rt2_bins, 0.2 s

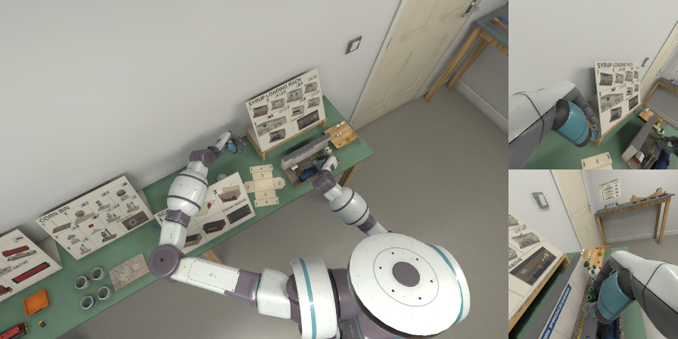R 696 -32 950, 64 31 -70, 37 -93 -6, 17, tips 22 31 153, 23 82 155, 9 55 81. L 720 358 1121, 0 -71 -71, -100 0 0, 0, tips 22 -44 153, 24 -72 155, 9 -55 93. Base. Camera -15 329 2392, 43 -1 -90, -10 -99 -4

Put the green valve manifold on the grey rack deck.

0 128 128 128 128 128 126 252 128 128 128 128 128 128 128 128 128 128 128 128 128 128 128 255 128 128 128 128 128 128 128 128 128 128 128 128
